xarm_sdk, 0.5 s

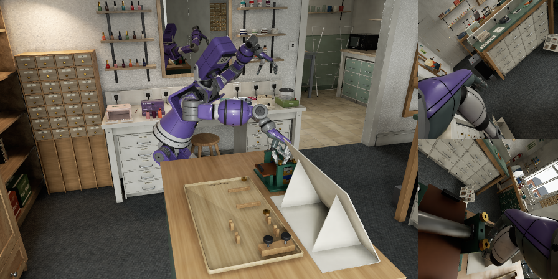R 591 -500 993, 0 -37 -93, 100 -1 0, 5, tips 13 34 123, 15 62 125, 6 45 62, -10 43 56. L 402 380 1205, 0 0 -100, -94 -34 0, 96, tips 15 12 123, 21 -106 124, 4 -106 125, -13 -107 122. Base. Camera 680 -1717 1580, -29 88 -37, 95 30 -2
right.set_servo_cartesian([591.1, -499.7, 993.4, 180.0, 21.8, 89.2])
right.set_gripper_position(44)
right.move_thumb(12.7, 33.5, 122.9)
right.move_index(15.4, 62.1, 124.7)
right.move_middle(6.1, 45.0, 62.2)
right.move_ring(-9.9, 43.0, 55.7)
left.set_servo_cartesian([402.1, 379.7, 1205.5, 179.9, 0.1, -70.0])
left.set_gripper_position(850)
left.move_thumb(15.1, 12.0, 123.1)
left.move_index(21.1, -105.7, 124.2)
left.move_middle(4.0, -106.2, 125.3)
left.move_ring(-12.5, -106.9, 121.6)
base.move(0.0, 0.0, 0.0)

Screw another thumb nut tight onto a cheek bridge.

right.set_servo_cartesian([593.2, -496.1, 994.4, 180.1, 21.8, 68.1])
right.set_gripper_position(0)
right.move_thumb(23.1, 70.4, 102.9)
right.move_index(24.0, 22.5, 101.9)
right.move_middle(6.0, 45.1, 62.2)
right.move_ring(-9.9, 42.2, 56.4)
left.set_servo_cartesian([402.3, 380.7, 1205.0, 179.9, 0.0, -70.1])
base.move(0.0, 0.2, 0.0)
